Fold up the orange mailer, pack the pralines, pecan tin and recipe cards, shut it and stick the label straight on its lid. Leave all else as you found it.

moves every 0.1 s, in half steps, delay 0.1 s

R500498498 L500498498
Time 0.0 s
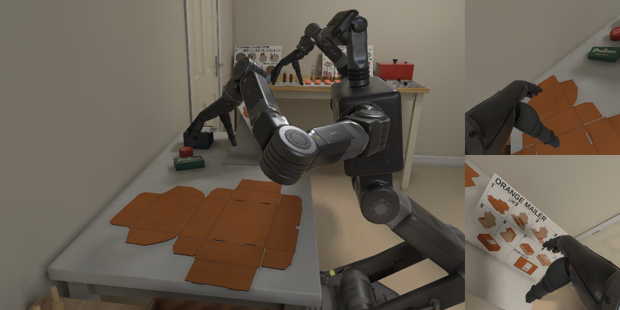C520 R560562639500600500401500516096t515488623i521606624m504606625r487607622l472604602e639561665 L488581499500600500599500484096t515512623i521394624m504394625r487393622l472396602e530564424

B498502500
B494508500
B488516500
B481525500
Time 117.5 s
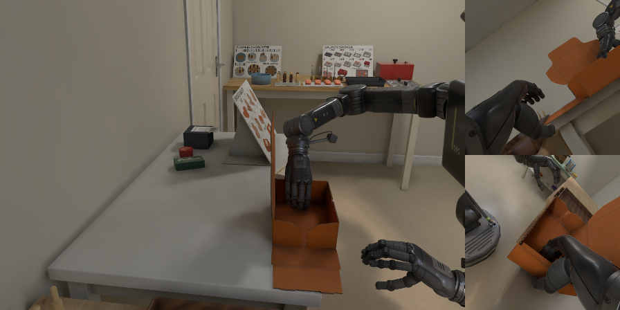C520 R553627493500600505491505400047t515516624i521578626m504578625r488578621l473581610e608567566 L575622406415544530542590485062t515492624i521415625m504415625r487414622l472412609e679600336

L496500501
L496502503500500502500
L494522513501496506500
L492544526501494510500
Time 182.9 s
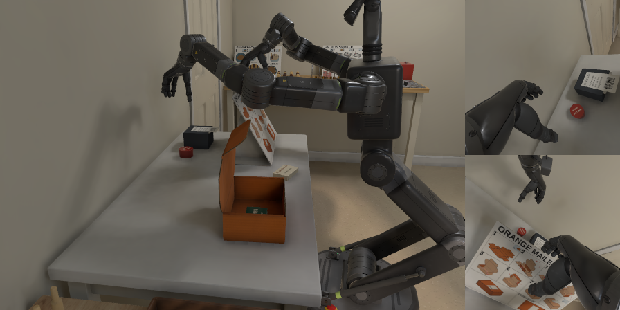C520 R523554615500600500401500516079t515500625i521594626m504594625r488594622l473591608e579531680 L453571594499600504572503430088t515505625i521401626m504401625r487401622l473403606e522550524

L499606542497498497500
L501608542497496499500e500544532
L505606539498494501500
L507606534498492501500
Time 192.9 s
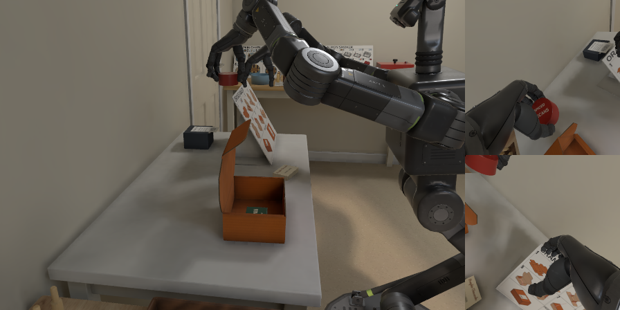C520 R526553571500600500400500500079t515500625i521594626m504594625r488594622l473591608e602542618 L500539512500600500591500459052t516490624i521423625m504423625r488430622l473413610e547528438

B476553516
B478548514
B482541512
B485533510
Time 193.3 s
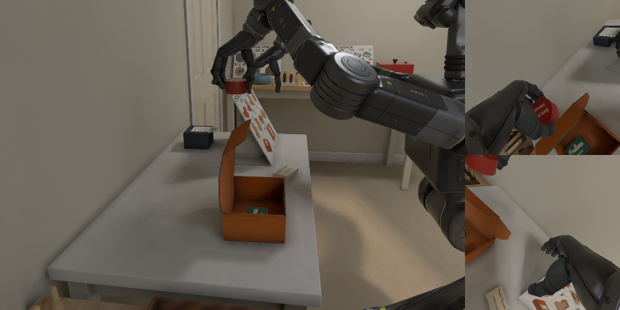C520 R528553544500600500400500496079t515500625i521594626m504594625r488594622l473591608e602542595 L505539484500600500593500463052t516490624i521423625m504423625r488430622l473413610e555528412

B489524507
B493516505
hold
hold
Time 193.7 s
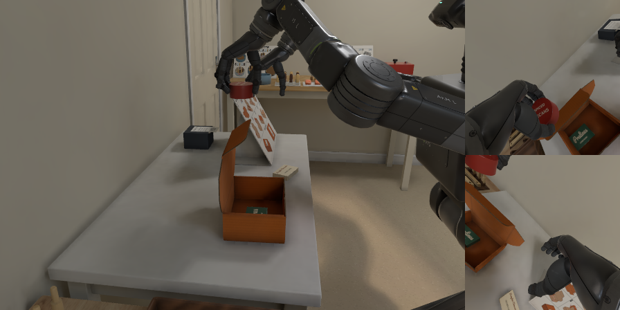C520 R529553534500600500400500495079t515500625i521594626m504594625r488594622l473591608e602542586 L507539474500600500593500464052t516490624i521423625m504423625r488430622l473413610e558528403

hold
hold
hold
hold
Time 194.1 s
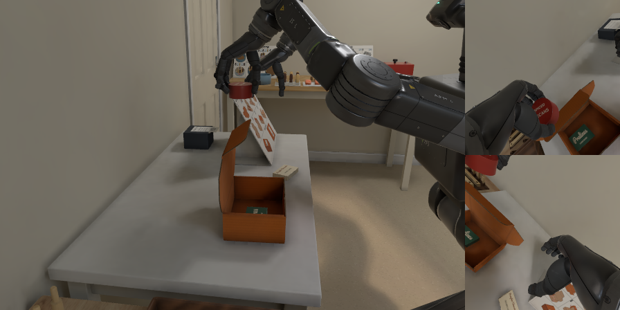C520 R529553536500600500400500495079t515500625i521594626m504594625r488594622l473591608e602542587 L507539476500600499593499464052t516490624i521423625m504423625r488430622l473412610e558528403

hold
hold
Lt500479497
hold
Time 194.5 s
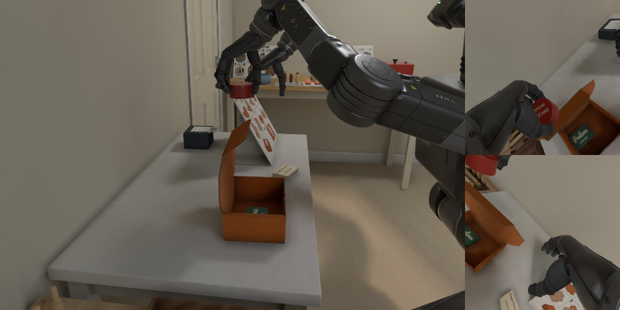C520 R529553536500600500400500495079t515500625i521594626m504594625r488594622l473591608e602542587 L507539475500600500593500464052t516490624i521423625m504423625r488430622l473412610e558528403

hold
L537526492501500506500
L573558486501500510500
L597580485503498512500
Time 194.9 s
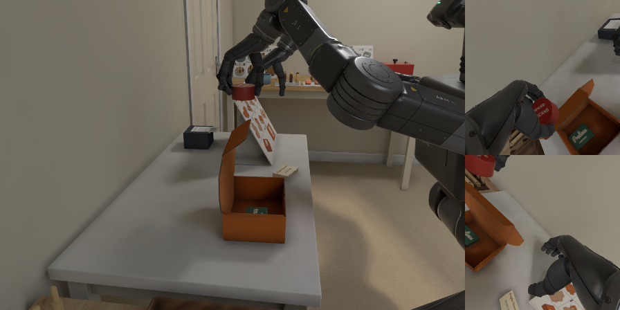C520 R529553536500600500400500495079t515500625i521594626m504594625r488594622l473591608e602542587 L513544475497600500593503464052t515490624i521423625m504423625r488430622l473412610e557532398

L595582489503496510500
L591586500503494508500
L581594509500494504500e496536484
L564600517500492502500
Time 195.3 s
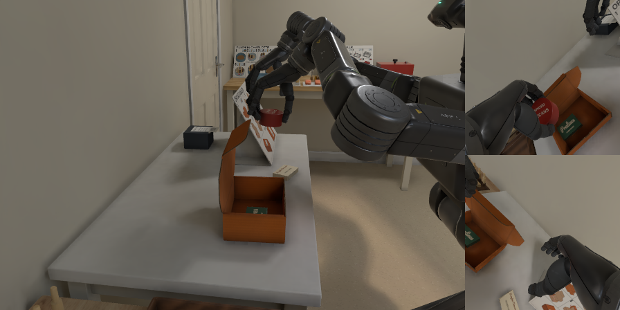C520 R529553535500600500400500495079t515500625i521594626m504594625r488594622l473591608e602542587 L529560474491600502594509468052t515490624i521423625m504423625r488430622l473412609e557540390

L545606525500490500500
L518610534502488498500
L490610537501488494500
L464604538499486492500
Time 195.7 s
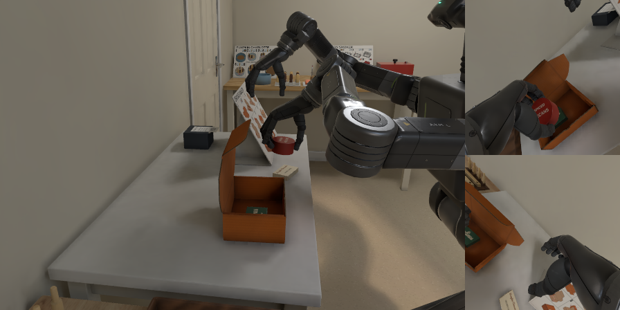C520 R529553536500600500400500495079t515500625i521594626m504594625r488594622l473591608e602542587 L534581480492600501596508475052t515490624i521423625m504423625r488430622l473412609e554550395

L446598538499484492500e491546549
L432592536499482490500e495540547
L429582530501482490500
L450552518501488492500
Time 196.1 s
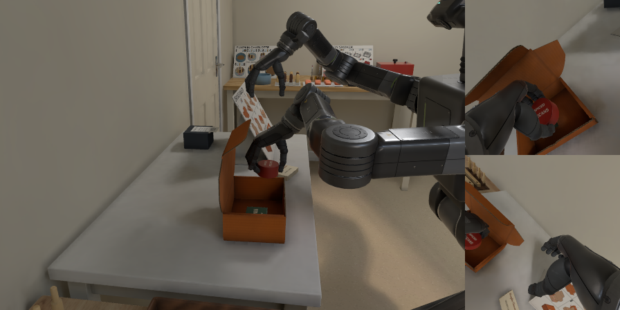C520 R529553536500600500400500495079t515500625i521594626m504594625r488594622l473591608e602542587 L522600488499600500599501486052t515490624i521423625m504423625r488430622l473412609e553559404

L479522506500494498500
hold
hold
hold
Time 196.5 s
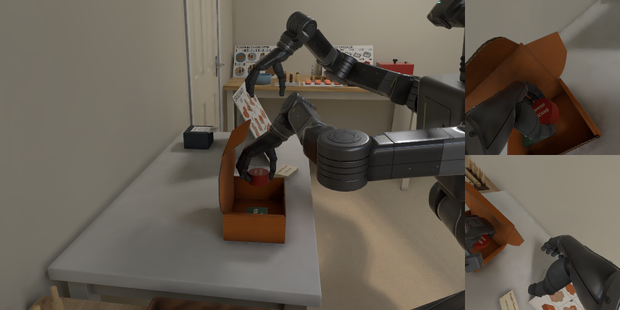C520 R529553535500600500400500495079t515500625i521594626m504594625r488594622l473591608e602542587 L519603489500600500599500488052t515490624i521423625m504423625r488430622l473412609e553560407

L500496498
hold
R500500498
hold
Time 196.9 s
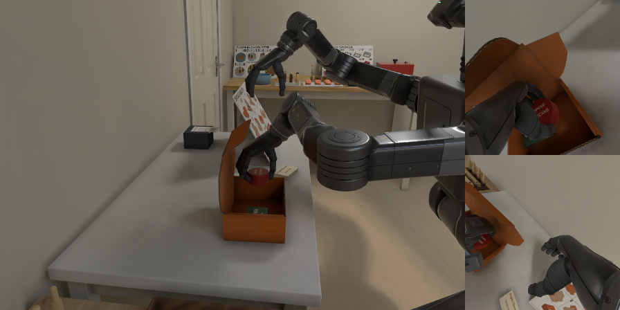C520 R529553536500600500400500495079t515500625i521594626m504594625r488594622l473591608e602542587 L519603489500600500599500488052t515490624i521423625m504423625r488430622l473412609e553560407

hold
hold
L502522498
L502546498
L502564498
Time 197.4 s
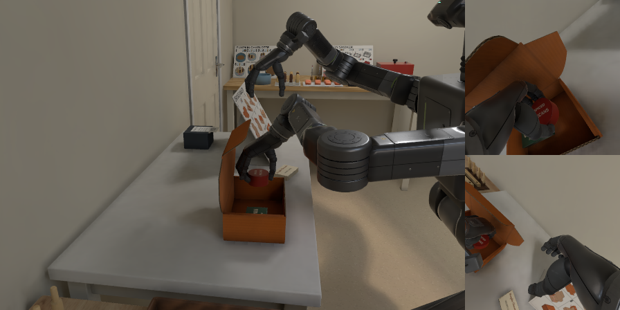C520 R529553536500600500400500495079t515500625i521594626m504594625r488594622l473591608e602542587 L519607489500600500599500488052t515490624i521423625m504423625r488430622l473412609e554562407

L500562498
L502562500
R502496498 L502560500e504528502
L504546500
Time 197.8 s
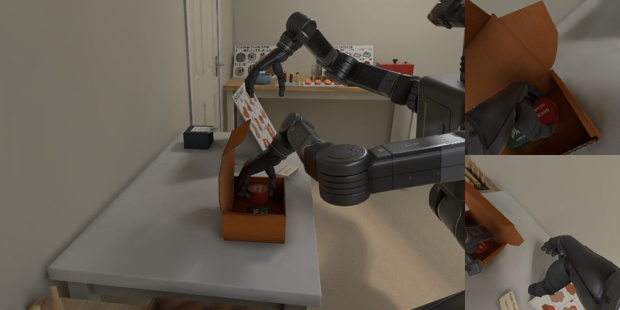C520 R529554536500600500400500495079t515500625i521594626m504594625r488594622l473591608e602542587 L519619489500600500599500488052t515490624i521423625m504423625r488430622l473412609e554569407

L502528498
L502518498
L502514498
L502508498
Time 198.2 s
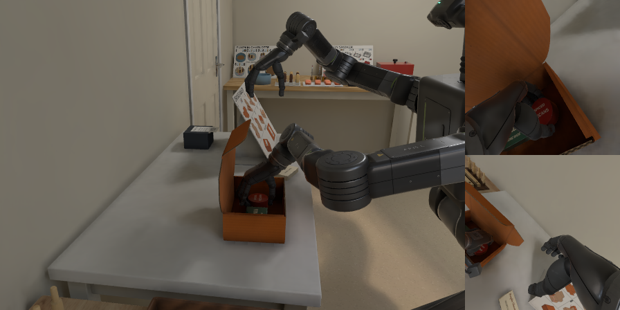C520 R529553536500600500400500495079t515500625i521594626m504594625r488594622l473591608e602542586 L519625489500600500599500488052t515490624i521423625m504423625r488430622l473412609e555572407

hold
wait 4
L500498498
hold
hold
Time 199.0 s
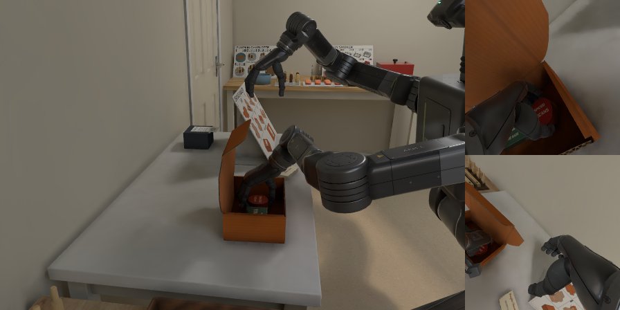C520 R529553536500600500400500495079t515500625i521594626m504594625r488594622l473591608e602542586 L519625489500600500599500488052t515490624i521423625m504423625r488430622l473412609e555572407

hold
Lt501489500i499506500m500505499l500499500
L502496498t499500500i500501500m500501500l500499500
Lt500501500i500499500m500499500r500499500
Lt500501500i500498500m500498500r500498500l500499500
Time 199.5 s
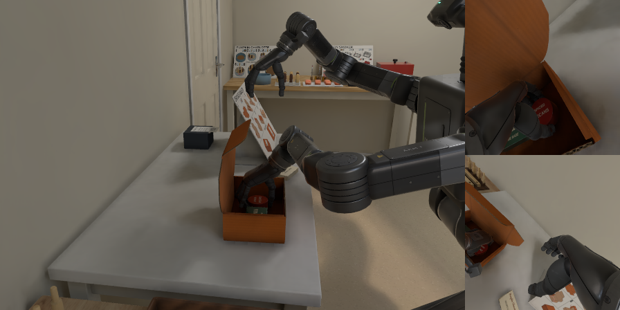C520 R529553536500600500400500495079t515500625i521594626m504594625r488594622l473591608e602542586 L519625489500600500599500488054t515492624i521423626m504423625r488430622l473411609e555572407

Lt500501500i500497500m500497500r500497500l500498499
Lt500502500i500497500m500497500r500496500l500497499
Lt500507500i500490500m500490500r500487500l500492497
Lt500510500i500486500m500486500r500483501l499489495
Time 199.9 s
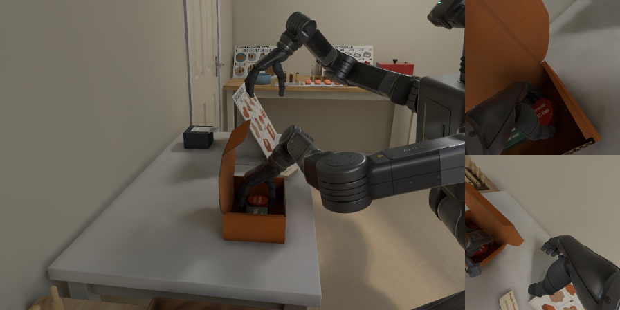C520 R529553536500600500400500495079t515500625i521594626m504594625r488594622l473591608e602542586 L519625489500600500599500488060t515494624i521419626m504419625r488426622l473408608e555572407

Lt500506500r500483500l500492496
Lt500502500r500489499l500497498
Ll500499500
Lt500499500l499500500
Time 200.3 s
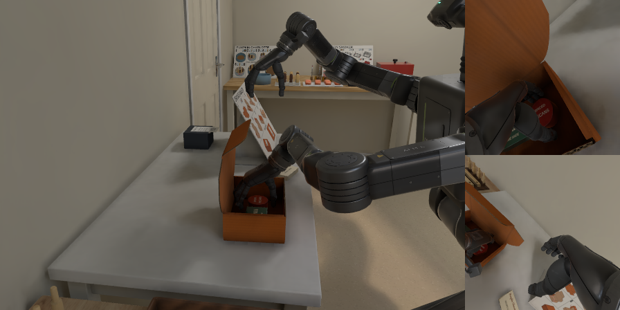C520 R529553536500600500400500495079t515500625i521594626m504594625r488594622l473591608e602542586 L519625489500600500599500488080t515501625i521406626m504406625r487407622l473403606e555572407

Ll499500500
Ll500502501
L502490498l500502501
L502476498
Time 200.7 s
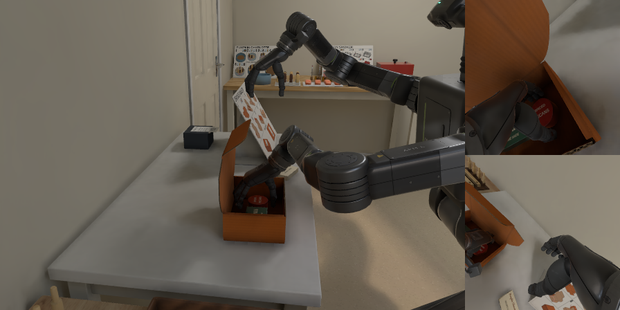C520 R529553536500600500400500495079t515500625i521594626m504594625r488594622l473591608e602542586 L519625489500600500599500488079t515501624i521406626m504406625r487406621l472404606e555572407

L502456498
L502438498
L500422498e494458499
L502416498e494452499
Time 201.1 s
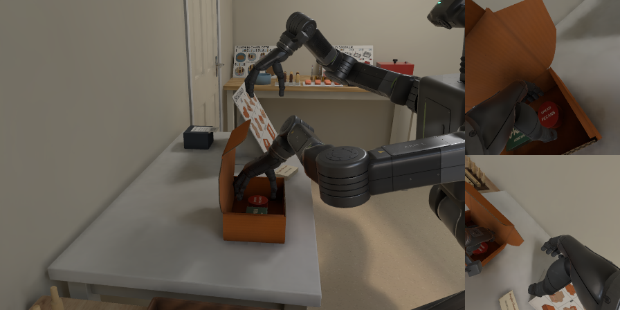C520 R529553536500600500400500495079t515500625i521594626m504594625r488594622l473591608e602542586 L519615489500600500599500488079t515500624i521406626m504406625r487406621l472405607e554567407

L502430500
L502462500
L502486498
hold
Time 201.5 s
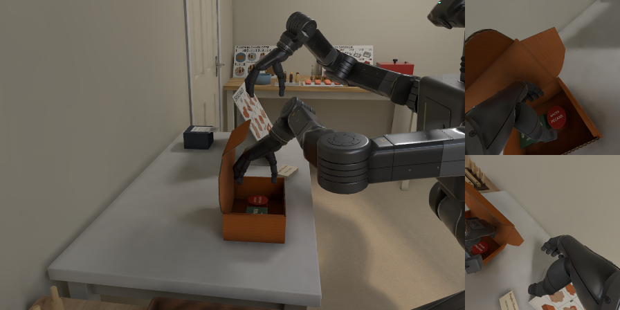C520 R529553536500600500400500495079t515500625i521594626m504594625r488594622l473591608e602542586 L519606489500600500599500488079t515500624i521406626m504406625r487406621l472405607e553562407

hold
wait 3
R504496496
hold
hold
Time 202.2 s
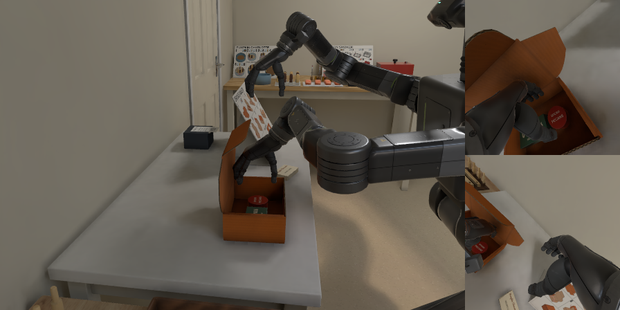C520 R529553535500600500400500495079t515500625i521594626m504594625r488594622l473591608e602542586 L519606489500600500599500488079t515500624i521406626m504406625r487406621l472405607e553562407

hold
R515538512500512500500t500496500i500504500m500503500r500504500l499507497 L510484461502494500500
R527576527500524500500t500495500i500505500m500505500r500505500 L517468422502490502500
R538604538500532498500m500504500l499507497 L522454393500486502500e510480408
R540602536500532500500 L522452393500488502500e514474412
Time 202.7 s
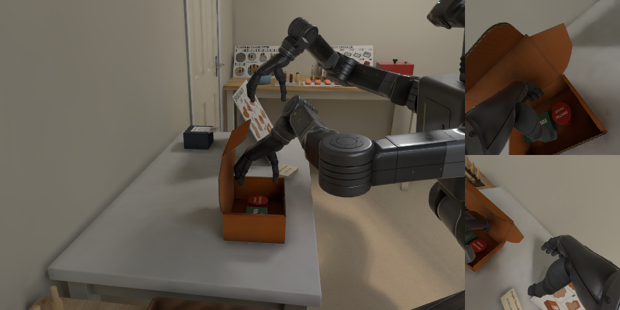C520 R532563539500600500400500504087t515496625i521598626m504597625r488598622l473595607e607547591 L520603480499600500600501492079t515500624i521406626m504406625r487406621l472405607e554560396

R542604538502530498500 L518452393500490500500
R542604538502530500500 L514452392500492500500
R542602536500532500500 L508450392
R544602531500532500500e548524519 L502448395
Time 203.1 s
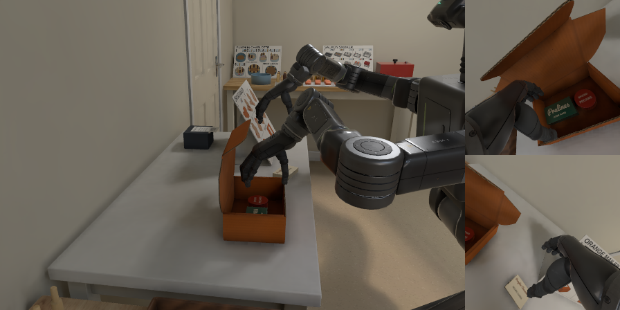C520 R540583546501600500403501525088t515495625i521599626m504598625r488599622l472598606e618555596 L523594460498600501600502499079t515500624i521406626m504406625r487406621l472405607e559556378

R541606528500532500500 L494446396498502500500
R537608524502530500500 L487444399498504500500
R528612519502530500500 L475444402500506498500
R520606514500530500500 L462442410500508498500
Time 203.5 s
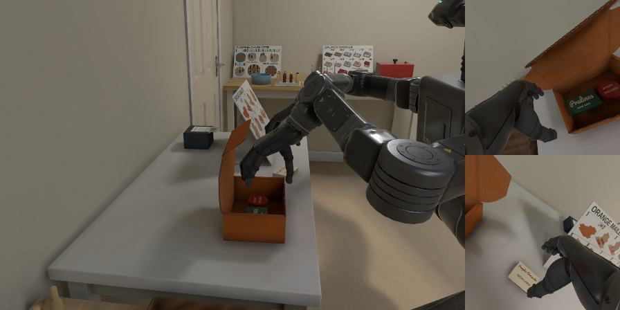C520 R547603552501600500410500544088t515495625i521599626m504598625r488599622l472598606e624560598 L522584441498600500600502497079t515500624i521406626m504406625r487406621l472405607e568553363

R511572507500520502500 L445442420500512498500e533478456
L430442433500514500500
L416446451500516500500
L412454470500516500500
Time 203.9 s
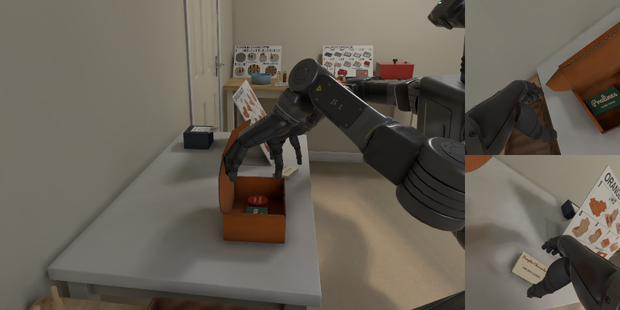C520 R549616553500600500416500554088t515495625i521599626m504598625r488599622l472598606e624564598 L510573426499600500599501490079t515500624i521406626m504406625r487406621l472405607e572549358

L438470485500512500500
R502498500 L473486495500506500500
hold
hold
